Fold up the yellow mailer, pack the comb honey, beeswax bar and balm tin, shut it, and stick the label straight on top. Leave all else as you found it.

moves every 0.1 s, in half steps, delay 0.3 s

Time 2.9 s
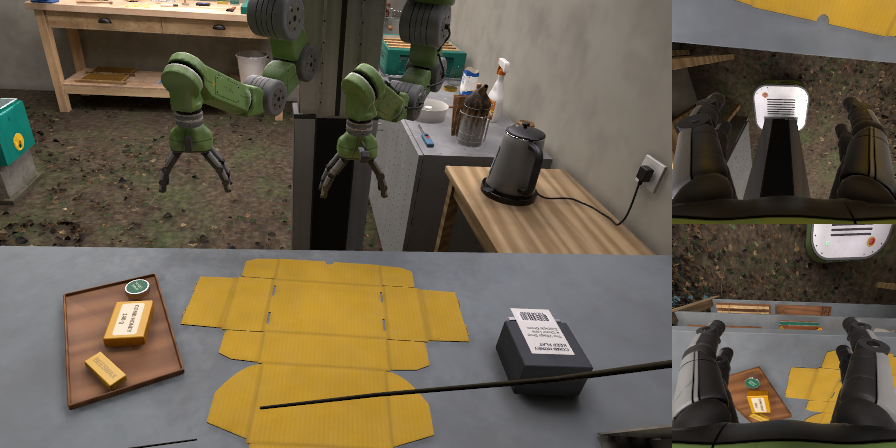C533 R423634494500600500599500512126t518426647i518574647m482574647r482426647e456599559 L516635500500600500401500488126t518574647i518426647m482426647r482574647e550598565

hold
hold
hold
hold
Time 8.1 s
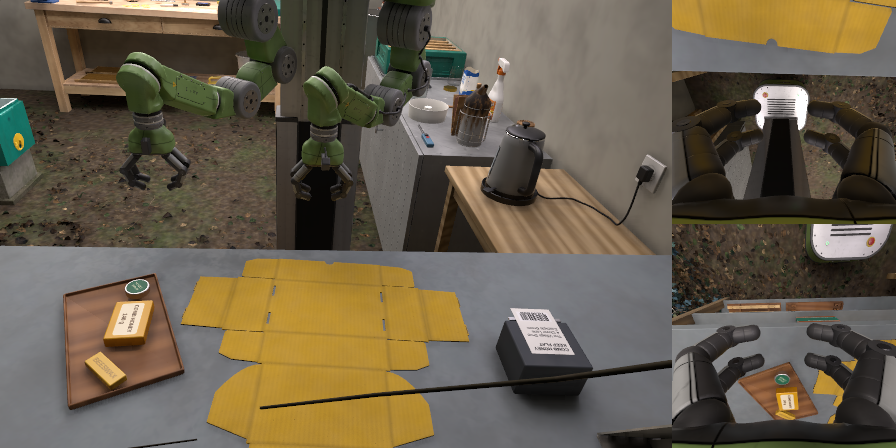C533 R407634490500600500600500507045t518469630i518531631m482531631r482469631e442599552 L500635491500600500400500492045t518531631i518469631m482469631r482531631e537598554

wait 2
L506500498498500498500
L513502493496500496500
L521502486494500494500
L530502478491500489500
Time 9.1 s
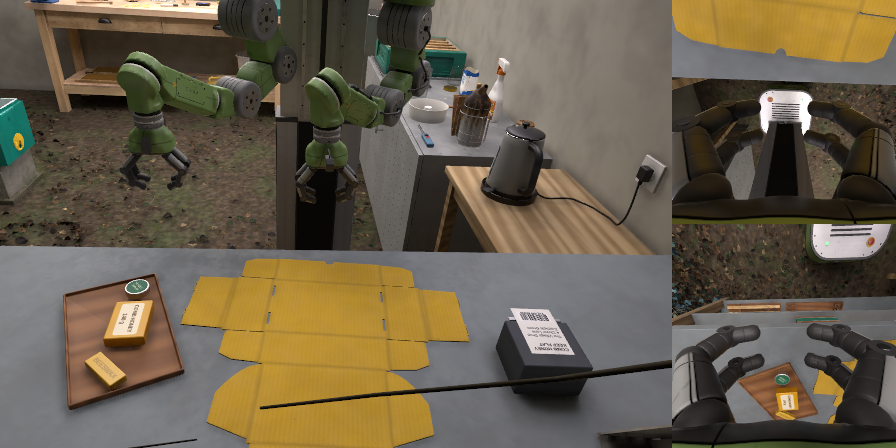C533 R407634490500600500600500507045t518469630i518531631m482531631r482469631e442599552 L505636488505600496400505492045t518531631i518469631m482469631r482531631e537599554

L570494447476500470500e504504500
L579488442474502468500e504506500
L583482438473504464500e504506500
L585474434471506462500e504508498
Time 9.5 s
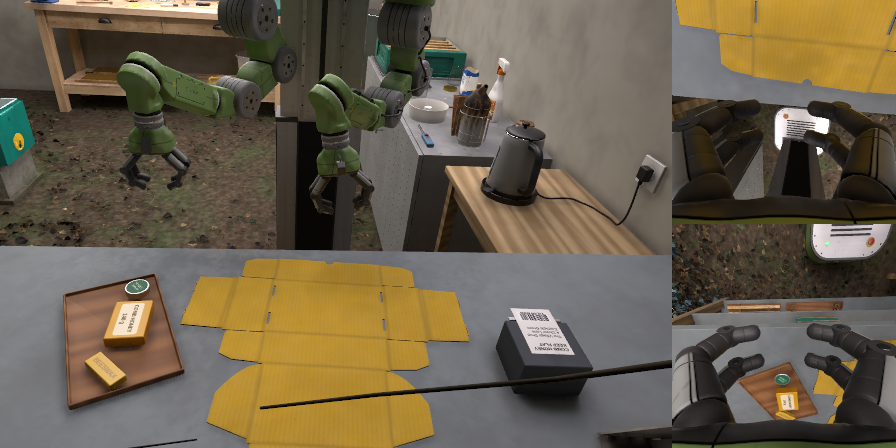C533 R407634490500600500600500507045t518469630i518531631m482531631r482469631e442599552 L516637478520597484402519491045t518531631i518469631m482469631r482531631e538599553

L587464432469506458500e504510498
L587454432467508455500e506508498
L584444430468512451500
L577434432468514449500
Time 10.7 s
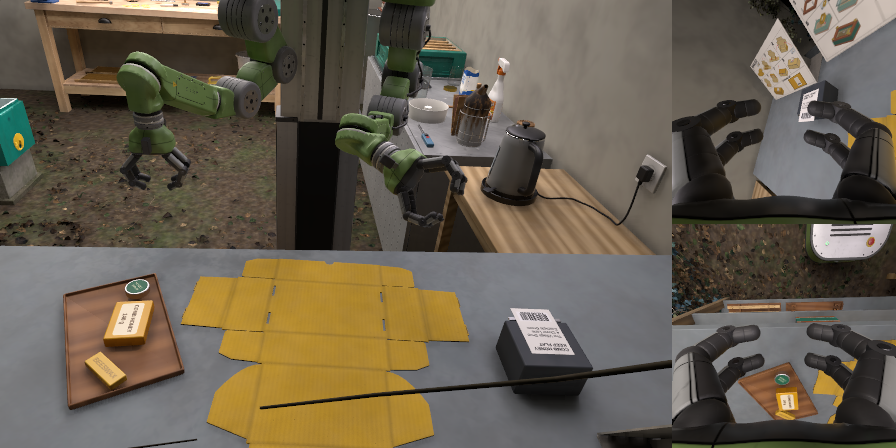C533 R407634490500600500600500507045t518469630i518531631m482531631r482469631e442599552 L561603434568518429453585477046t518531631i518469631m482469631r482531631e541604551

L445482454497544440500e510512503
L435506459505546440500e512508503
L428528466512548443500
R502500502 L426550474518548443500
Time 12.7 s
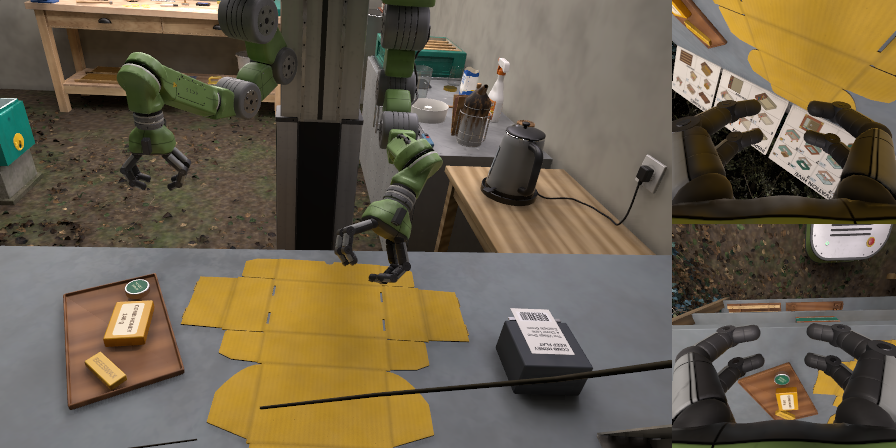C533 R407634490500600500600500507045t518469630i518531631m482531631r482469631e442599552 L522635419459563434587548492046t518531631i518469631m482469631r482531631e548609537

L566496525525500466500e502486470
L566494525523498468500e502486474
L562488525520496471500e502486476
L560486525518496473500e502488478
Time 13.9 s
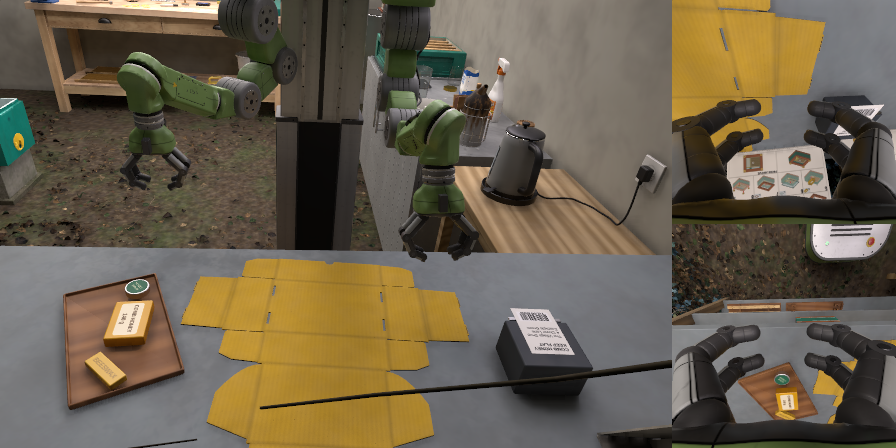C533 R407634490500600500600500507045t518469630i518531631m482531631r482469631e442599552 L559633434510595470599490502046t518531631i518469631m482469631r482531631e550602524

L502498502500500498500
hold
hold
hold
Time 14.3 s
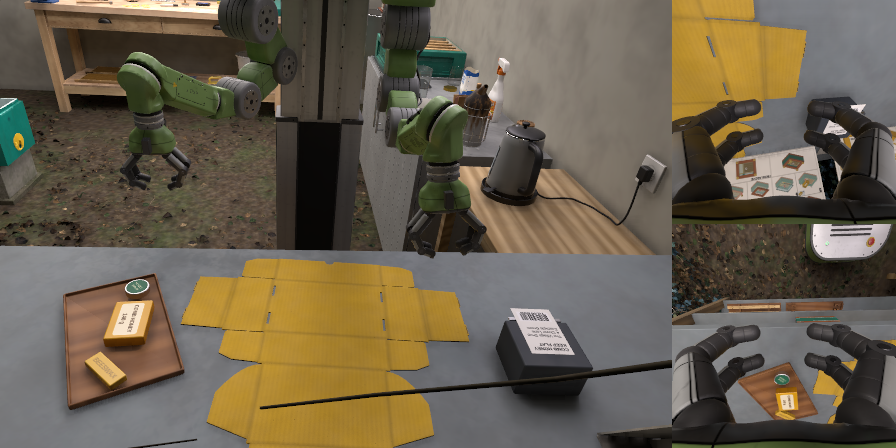C533 R407634490500600500600500507045t518469630i518531631m482531631r482469631e442599552 L564632435517595474599484503046t518531631i518469631m482469631r482531631e550601523

hold
R500500502500500502500
R496502504502498504500
R492506505504498506500
R490508505503498510500
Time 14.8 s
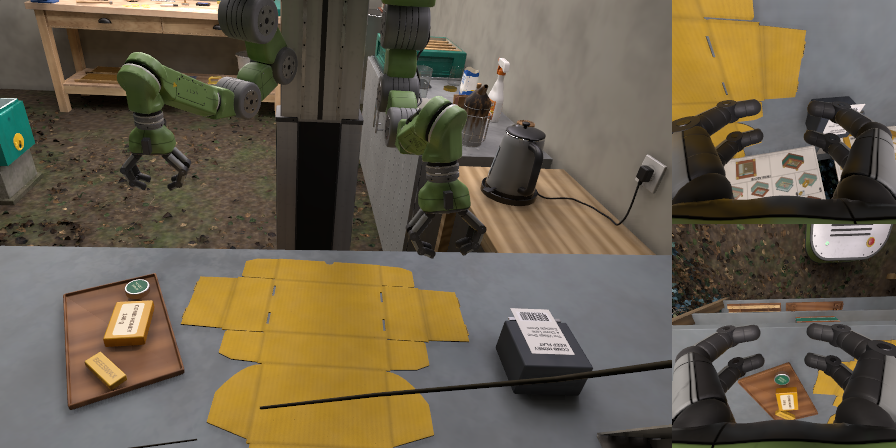C533 R407634490500600500600500507045t518469630i518531631m482531631r482469631e442599552 L563632435517595474599483503046t518531631i518469631m482469631r482531631e550601523

R486510505505496514500e504504502
R482512505507494519500e506500504
R480514504506494521500
R476514502506492523500
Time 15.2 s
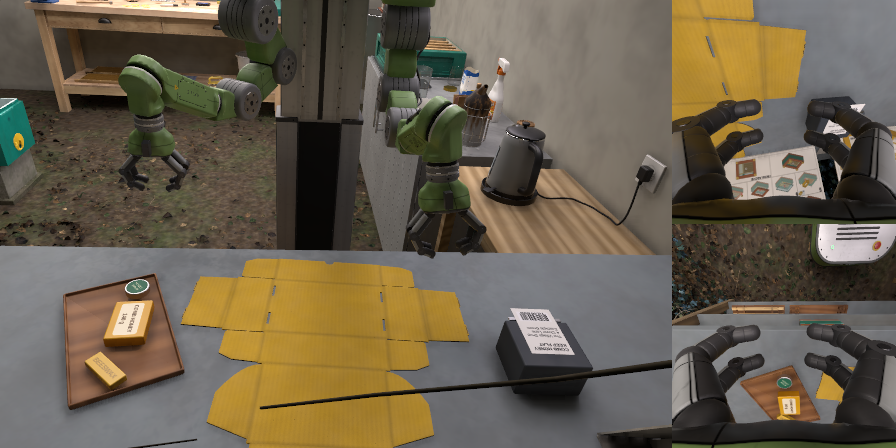C533 R405635490496600502600504509045t518469630i518531631m482531631r482469631e443601552 L563632435517595474599483503046t518531631i518469631m482469631r482531631e550601523

R472512498504490526500e506514502
R470512494504490530500e508510507
R471510490503488534500e510514507
R469506484501486536500
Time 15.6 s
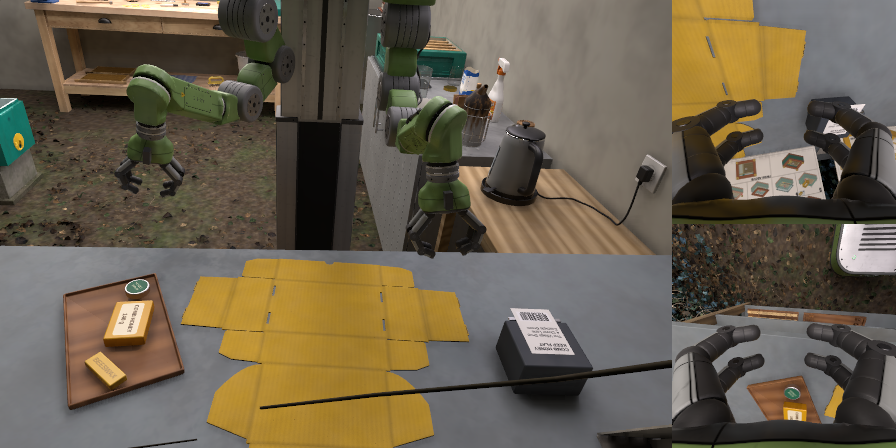C533 R400638491481598507597518514045t518469630i518531631m482531631r482469631e444602553 L563632435517595474599483503046t518531631i518469631m482469631r482531631e550601523

R470502476497484538500e508518507
R471496464495480540500
R477494454493476542500e509520511 Le500498498
R486488445487472543500
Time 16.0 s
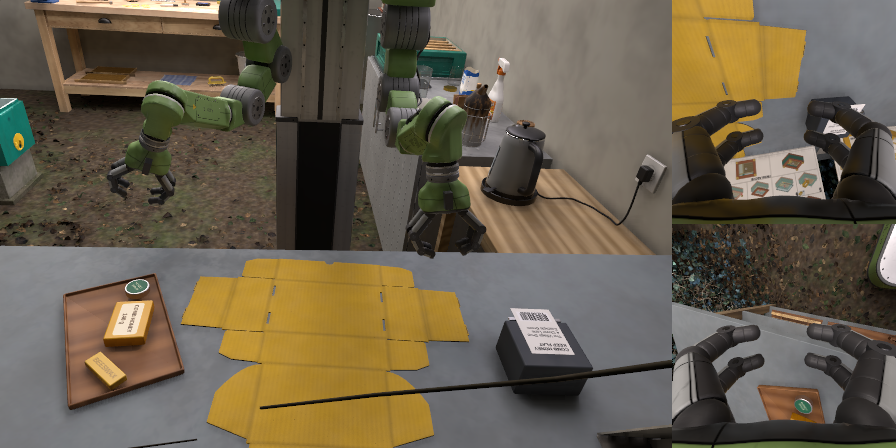C533 R393641488458591507589540523045t518469630i518531631m482531631r482469631e445605554 L563632435517595474599483503046t518531631i518469631m482469631r482531631e550601523

R497484436483470543500e511518517
R510478425479466543500e509518517 Le500496500
R526476416477460540500
R547474409473454538500
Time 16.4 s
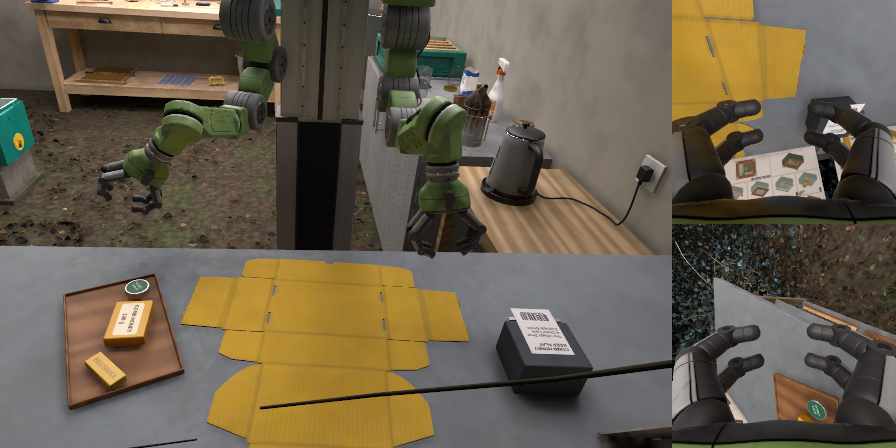C533 R387639478433574493569565534045t518469630i518531631m482531631r482469631e447609556 L563632435517595474599483503046t518531631i518469631m482469631r482531631e550601523

R567472405469448534500e506518523
R591476407468444530500e503504518 Le500506496
R617478411468438526500
R642482421468432520500
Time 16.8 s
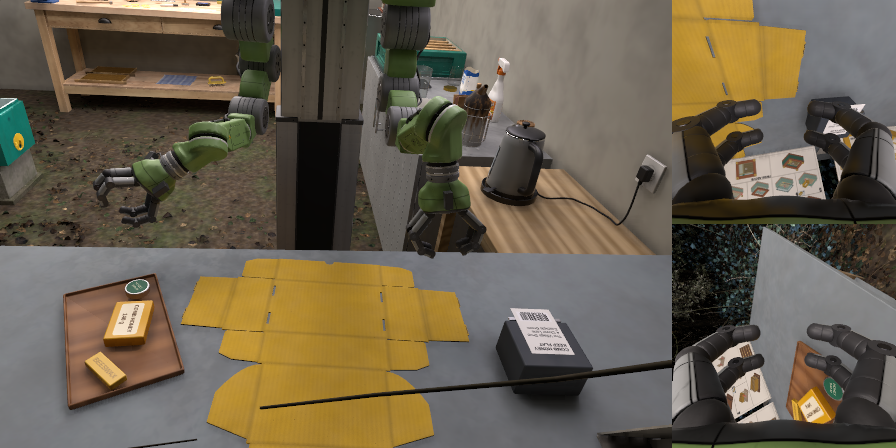C533 R392634459421549463537586536045t518469630i518531631m482531631r482469631e449614558 L563632435517595474599483503046t518531631i518469631m482469631r482531631e550601523

R663486434469428516500
R686494452471424510500
R702502475475418506500
R712512502480416502500
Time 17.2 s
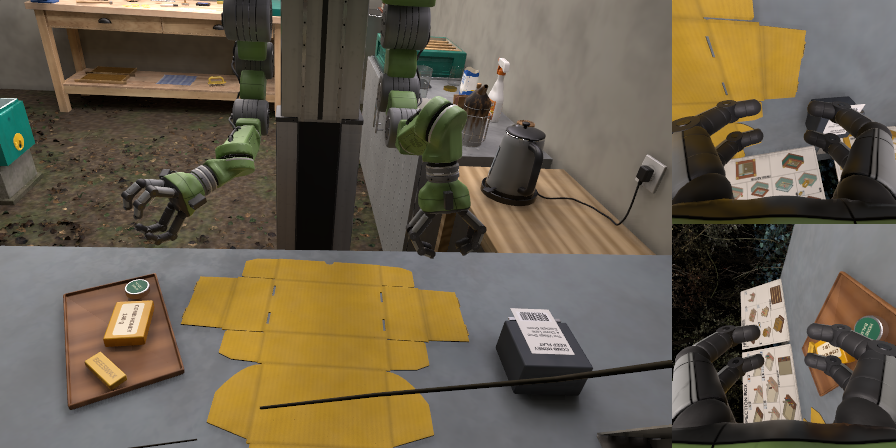C533 R412629441434526429509596527045t518469630i518531631m482531631r482469631e449616563 L563632435517595474599483503046t518531631i518469631m482469631r482531631e550602523

R699520523485418507500
R629522516487432535500
R547504484480450583500
R525468460463460624500e512486451
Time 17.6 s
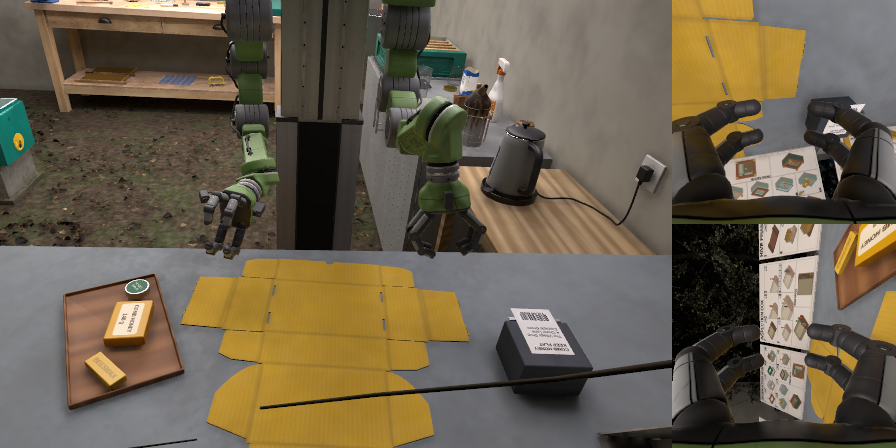C533 R459628431488505401492600506045t518469630i518531631m482531631r482469631e448621569 L563632435517595474599483503046t518531631i518469631m482469631r482531631e550601523

R553440456447458644500e511482435
R577436464436456652500e507482428
R574454474434456651500e505478428
R562472481433456649500
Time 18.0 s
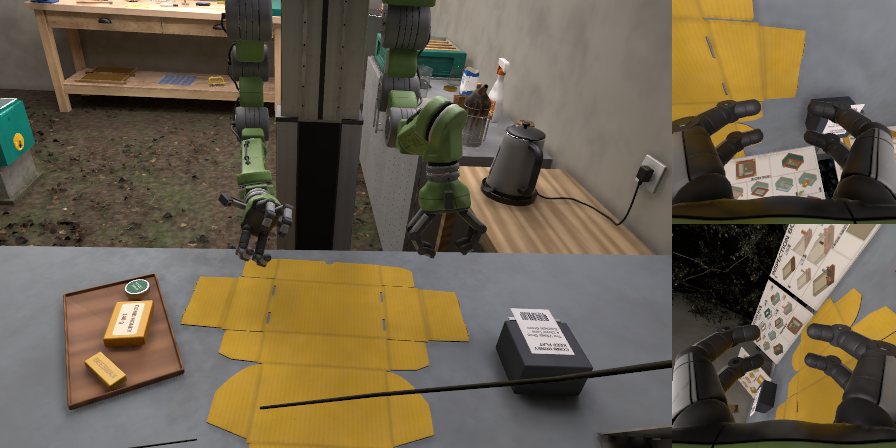C533 R478628429527497404444580482045t518469630i518531631m482531631r482469631e449622565 L563632435517595474599483503046t518531631i518469631m482469631r482531631e550601523

R543490487435456646500
R525508492442452636500
R514526503455450623500
R507542515472450604500
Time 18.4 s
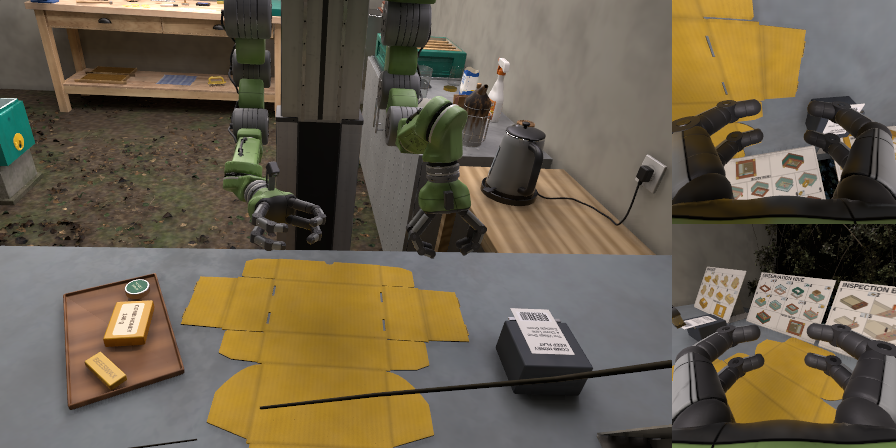C533 R495618423558503419422474443045t518469630i518531631m482531631r482469631e451618551 L564631435517595474599483503046t518531631i518469631m482469631r482531631e550600523

R496550524485454593500
R478548524492456586500
R462542523496460580500
R448534520498464576500
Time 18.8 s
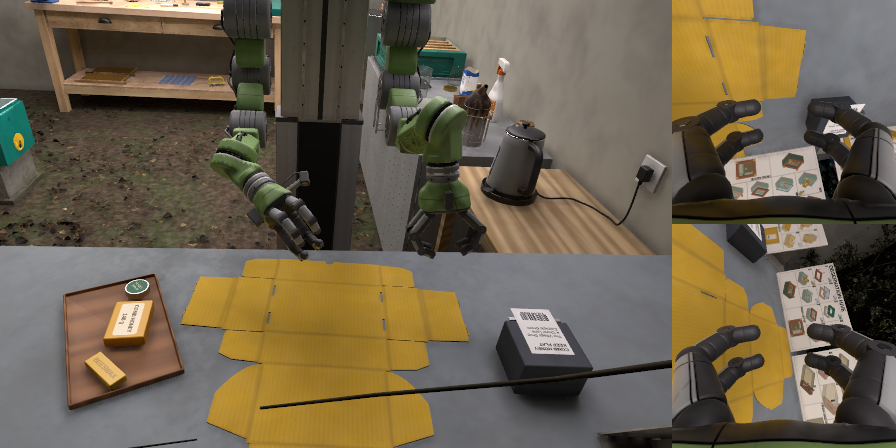C533 R499625424568537436498414449045t518469630i518531631m482531631r482469631e451615540 L563632435517595474599483503046t518531631i518469631m482469631r482531631e550601523

R438528519503466572500
R431516517505468567500
R427508517507472563500
R427498515508476557500
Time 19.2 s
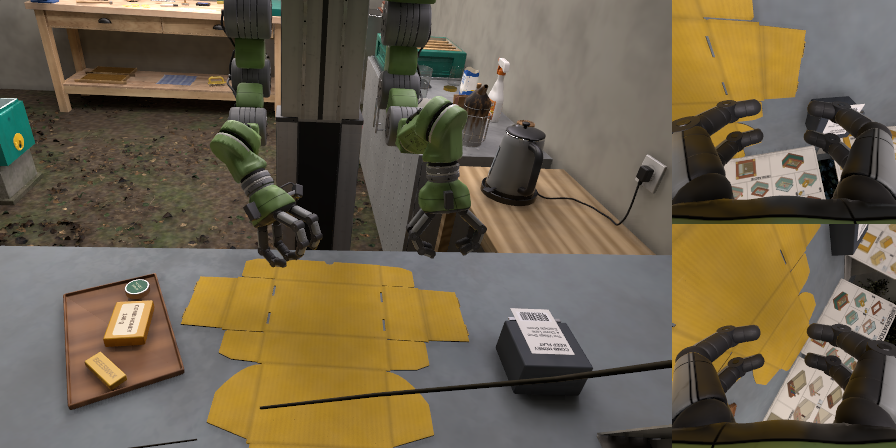C533 R491635429552571452561430462045t518469630i518531631m482531631r482469631e452611534 L564632435517595474599483503046t518531631i518469631m482469631r482531631e550601523

R431492515508480553500
R435486515508482547500
R439484515509484543500
R445480512509488537500
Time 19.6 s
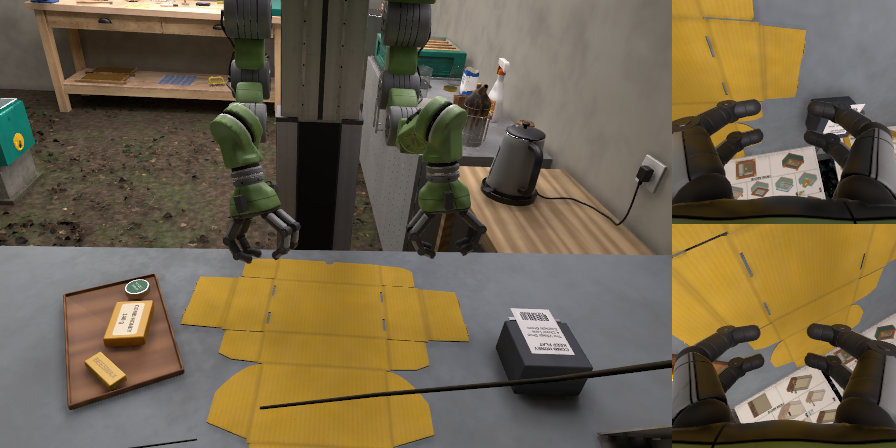C533 R477638432527588462589462476045t518469630i518531631m482531631r482469631e453606529 L563632435517595474599483503046t518531631i518469631m482469631r482531631e550601523

R453480510510490531500
R461482511508492527500
R467484510506494521500
R475486508505496516500
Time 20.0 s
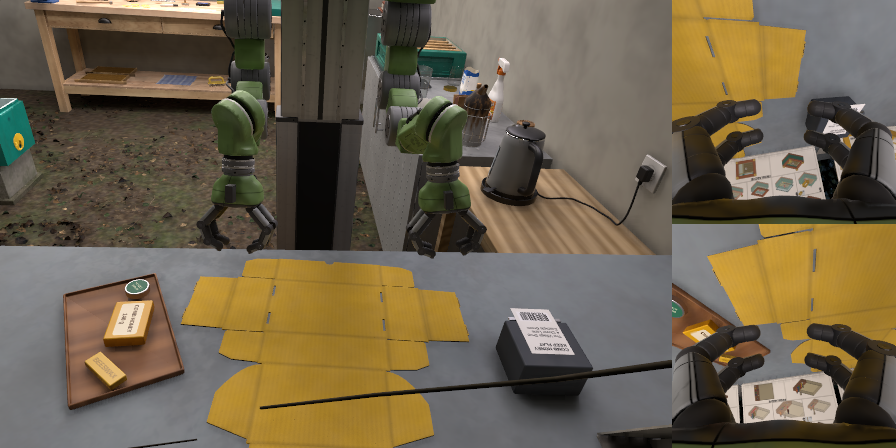C533 R461635435498595470599498488045t518469630i518531631m482531631r482469631e454603526 L563632435517595474599483503046t518531631i518469631m482469631r482531631e550601523

R483490507503498510500
hold
R498498502500500502500
R500498502
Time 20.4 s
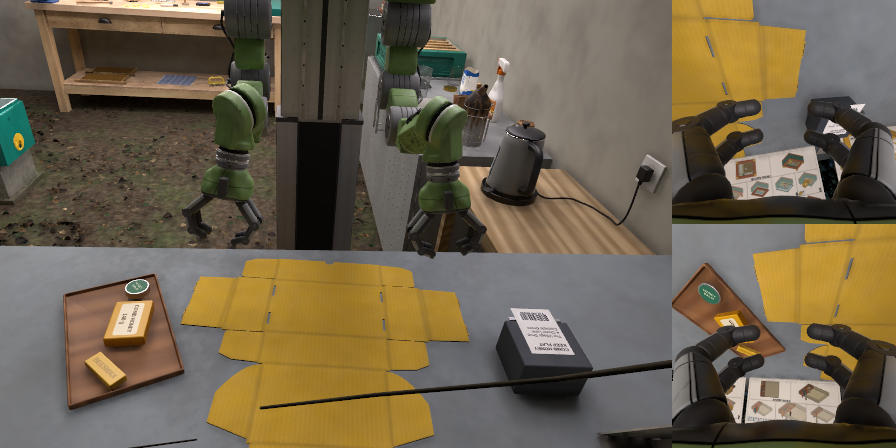C533 R453632437485595474599514494045t518469630i518531631m482531631r482469631e454601524 L563632435517595474599483503046t518531631i518469631m482469631r482531631e550601523

hold
hold
R497506492500502502500t500497503i500503503m500503503r500497503 L503506492498500498500t500503502i500497503m500497503r500503503
R494516477498502504500 L506516478498498496500
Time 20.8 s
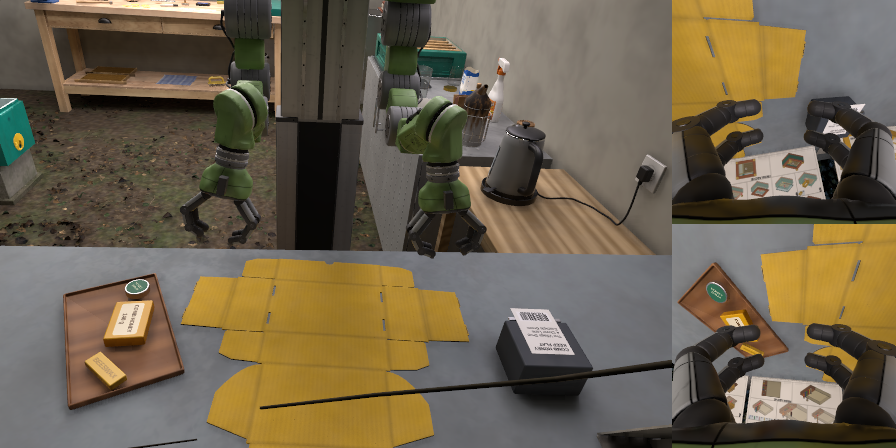C533 R452632437482595475598517494045t518469630i518531631m482531631r482469631e454601524 L563632435517595474599483503046t518531631i518469631m482469631r482531631e550601523

R489530457496502506500e501502486 L509530459496498494500m500498502r500502502e498510470
R482544441493502510500e503506464 L513542441493498491500e500508480
R479552428493504512500 L513552429491496489500
R480552424491504511500 L516552425491496487500
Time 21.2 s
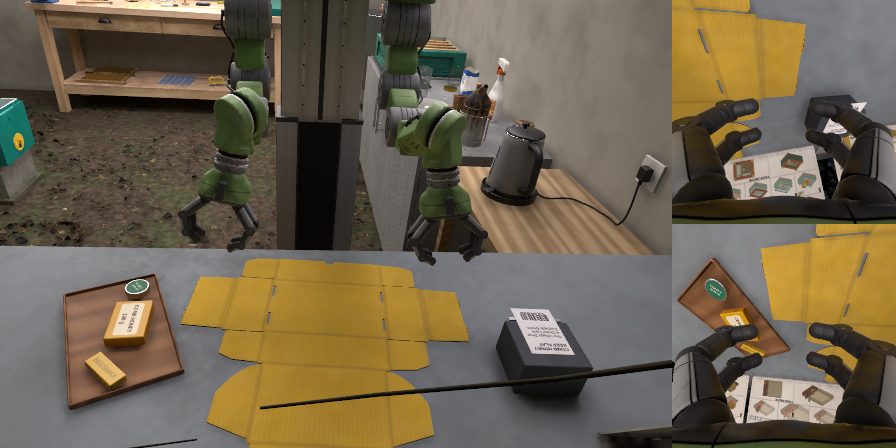C533 R451634433480595474598519493051t518467633i518534633m482534633r482466633e455601522 L564634432519595474598481504051t518533633i518466633m482466633r482534633e550601522

R481554430491502509500 L513552429491498489500
R483556439491502509500 L511554439491498491500
R489552455 L505552454492498493500
R494550469494500504500 L502550468
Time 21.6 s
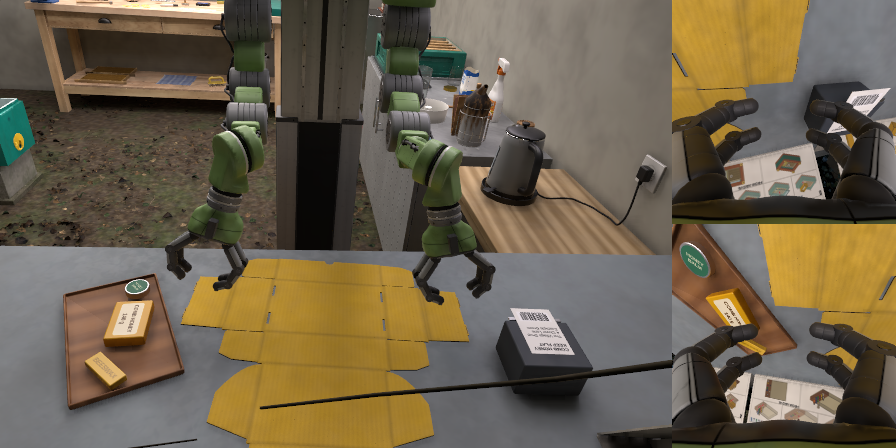C533 R447645418472592471596526490051t518466633i518534634m482534634r482466634e455601513 L568645416527592470596474508051t518534633i518466634m482466633r482534633e549600513

R497542482 L501542482
R499536490 L501534492
R500526498 L498524498
R500520502 L498518502
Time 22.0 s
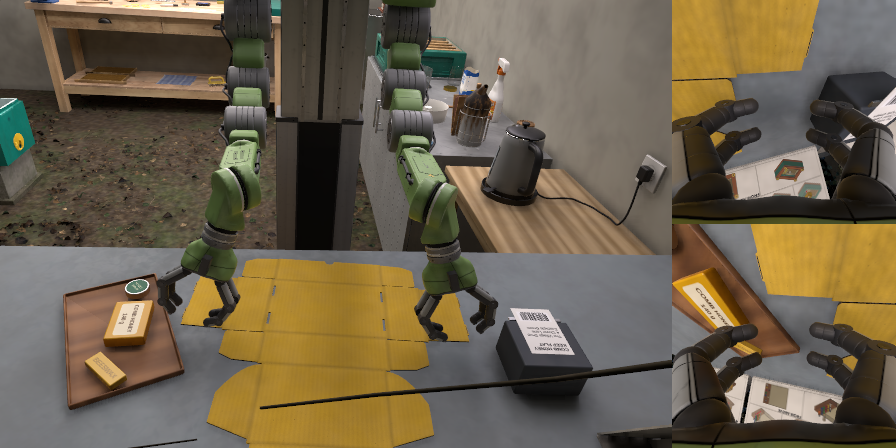C533 R445657408469590469595529488051t518466633i518534634m482534634r482466634e456600506 L569657407530590468595471510052t518534633i518466634m482466633r482534633e549596505

R500512502 L500512504
R500506502 L500508504
hold
hold
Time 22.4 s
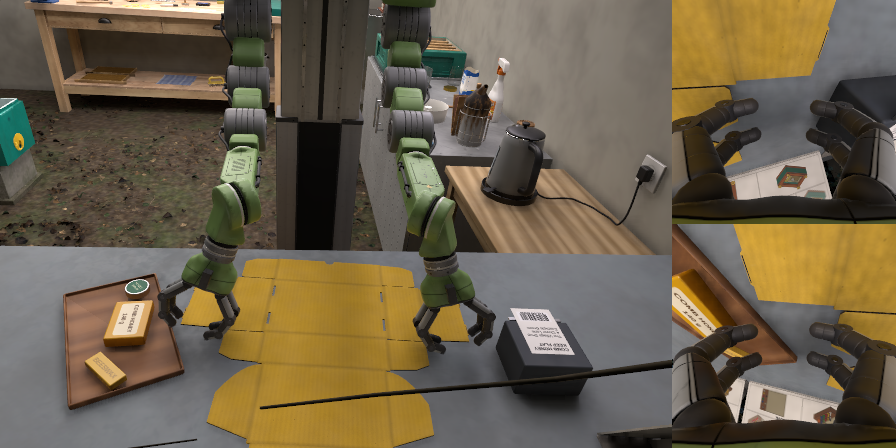C533 R445662407469589468595529488051t518466633i518534634m482534634r482466634e456601504 L569662406530590468595471510052t518534633i518466634m482466633r482534633e549596503

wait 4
R498498504 L500496504
hold
hold
hold
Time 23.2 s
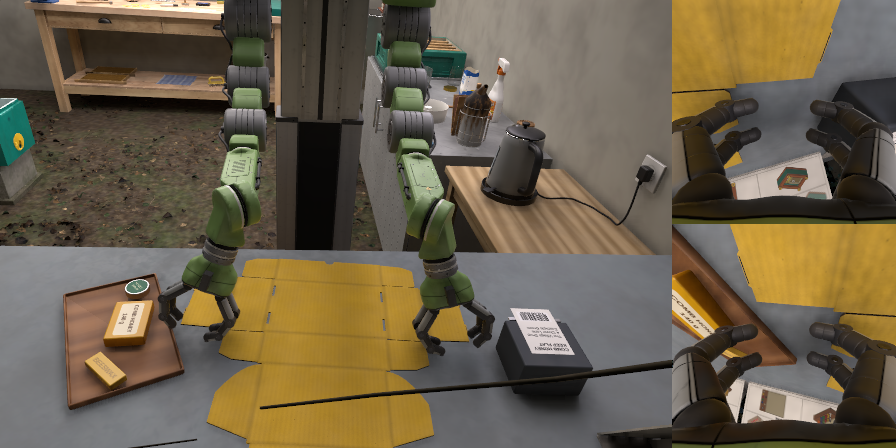C533 R445663407469589468595529488051t518466633i518534634m482534634r482466634e456602504 L569663406530590467595471510052t518534633i518466634m482466633r482534633e549596503

Rt500496505i500506507m500506507r500494507 L500498504t500504505i500495506m500495506r500505506
Rt500494509i500507509m500507509r500493509 L502498506t500507509i500493509m500493509r500507509
R498496506500498498500 L504498506500502502500t500506508
R496496506500498496500 L506498506
R496498506t500499501 L505498508500500502500t500503502
R496500506500500498500 L505500508500500502500t500501501
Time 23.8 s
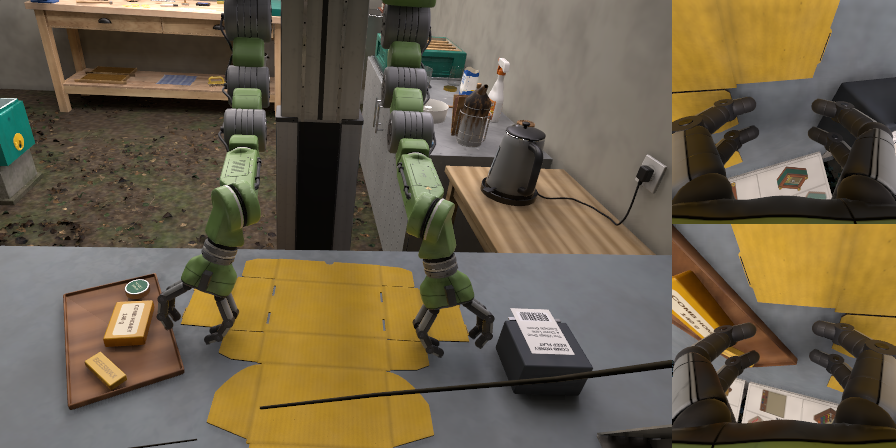C533 R444663407469589468595529488061t518462639i518539640m482539640r482461640e456602505 L569663406530590467595471510060t518538638i518461639m482461639r482539639e549597504

R496500506500498498500t500500499 L506500506500502502500t500499500i500500501
R498498506500498498500t500499500 Lt500499499
hold
R500498502
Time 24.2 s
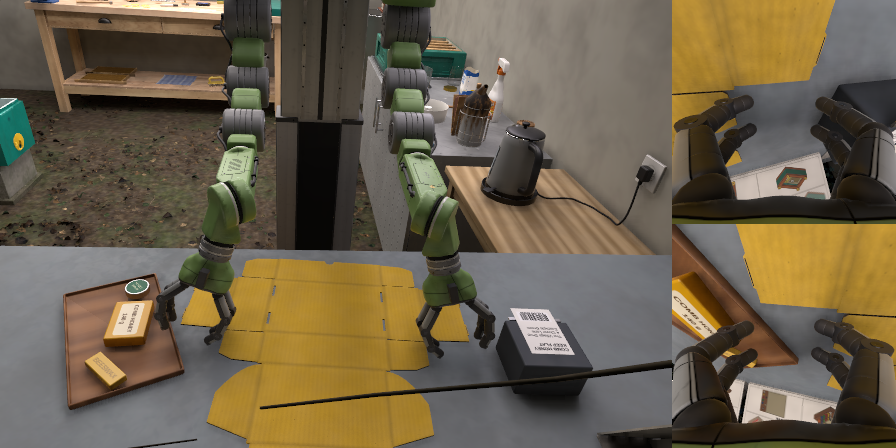C533 R444663408471590468596527489065t518460643i518541642m482541642r482459642e455602505 L570663407529590467596473509066t518542643i518459642m482459642r482541642e550598505

hold
hold
L502500506
R500500504 L501502510
R499500508 L500502520
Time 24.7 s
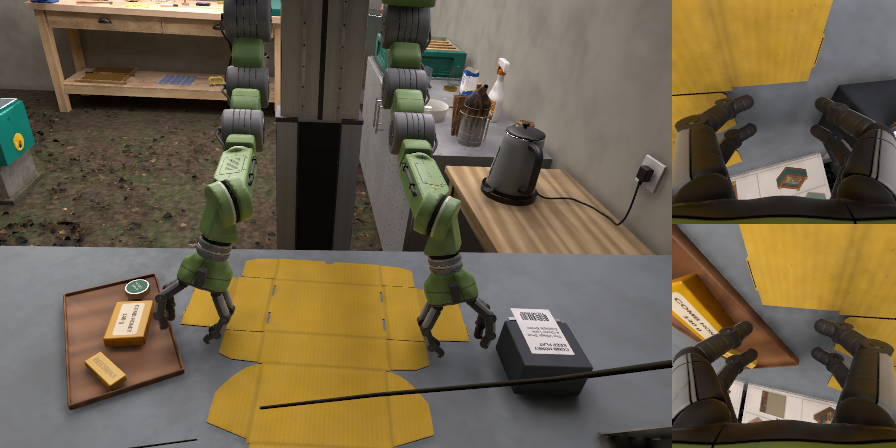C533 R443663408472590468596526490066t518459643i518541642m482541642r482459642e454603506 L570663407527590467596474508066t518541642i518459643m482459642r482541642e550598505

R501502514 L502502530500498500500i500499500
R500502520 L503502540500496500500
R500502526500498500500 L503502546500496500500i500498500
R502500532500496500500 L500502550500496500500i500498500
